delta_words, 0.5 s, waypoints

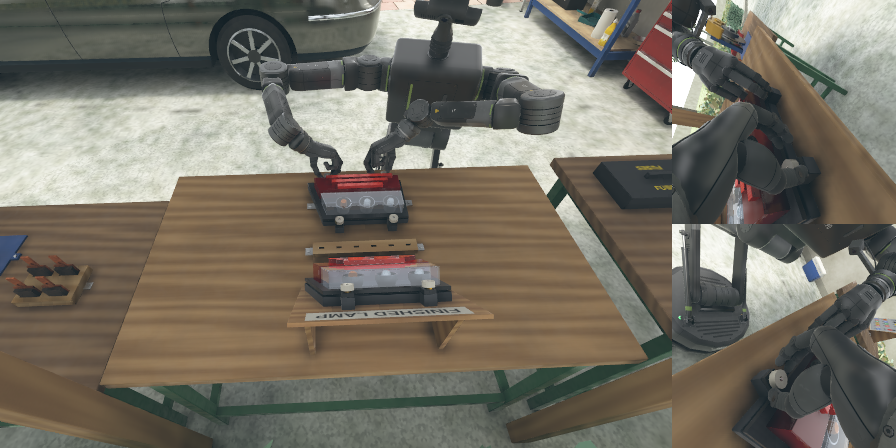R -33 733 813, 15 97 -20, 89 -5 45, 30, tips 15 24 124, 24 69 125, 6 69 125, -10 40 66, -22 39 60. L 139 734 827, -6 94 -33, 100 5 -3, 34, tips 24 -19 125, 24 -68 126, 7 -68 125, -10 -40 66, -22 -39 59. Base. Camera 783, 0 77 63, 100 1 0

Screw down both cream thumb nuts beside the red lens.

R left 1 down 1 near 2 tipaway 0 open 1t500500500i500500500m500500500r500500500l501500500 L right 18 down 3 near 14 tipaway 2 ccw 10 tipleft 1 close 10t484488498i500500500m499500500r500500500l500500499 B500500500
